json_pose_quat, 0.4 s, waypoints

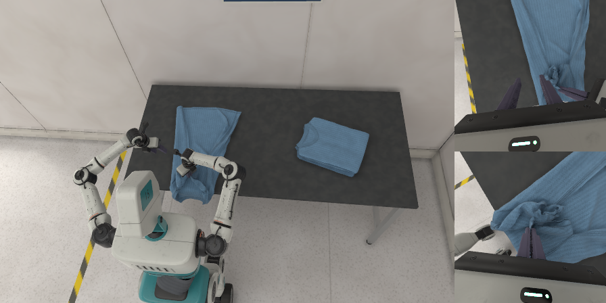R 500 6 854, 9 19 -98, 79 -61 -5, 3. L 576 158 971, 26 -18 -95, -1 -98 18, 51. Base. Camera -326 -461 2553, 50 14 -86, 11 -99 -9
{"right": {"position": [0.500, 0.006, 0.854], "rotation": [0.069, -0.894, -0.434, -0.081], "gripper": 0.003}, "left": {"position": [0.576, 0.158, 0.971], "rotation": [0.090, 0.987, 0.007, 0.129], "gripper": 0.051}, "base": [0.000, 0.000, 0.000]}

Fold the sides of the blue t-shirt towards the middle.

{"right": {"position": [0.491, 0.016, 0.841], "rotation": [0.075, -0.884, -0.454, -0.085], "gripper": 0.000}, "left": {"rotation": [0.090, 0.988, 0.007, 0.129]}}
